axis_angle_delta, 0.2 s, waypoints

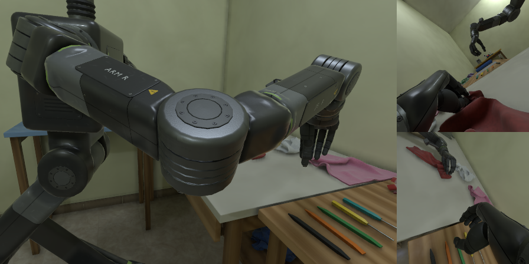R 570 -180 942, 0 0 -100, 53 85 0, 37, tips 15 21 124, 21 73 125, 4 73 125, -12 73 122, -28 75 109. L 595 180 834, 26 -72 -65, -22 61 -76, 0, tips 14 -39 125, 21 -53 126, 2 -50 125, -13 -47 121, -28 -49 109. Base. Camera 235 -663 1139, 13 96 -26, 99 -12 4

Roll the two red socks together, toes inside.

right position: 0.0 0.0 0.0; gripper: 3.7; thumb: 0.0 0.0 0.0; index: 0.0 0.0 0.0; middle: 0.0 -0.1 0.0; ring: 0.0 -0.1 0.0; little: 0.0 0.0 0.0
left position: 0.0 0.0 0.0; rotation: 0.95 0.32 -0.02 1.3; gripper: 0.0; thumb: 0.5 -3.3 -1.7; index: -0.2 2.3 -1.0; middle: 0.3 0.9 -0.5; little: 0.0 0.0 0.0
base: 0.0 0.0 0.0
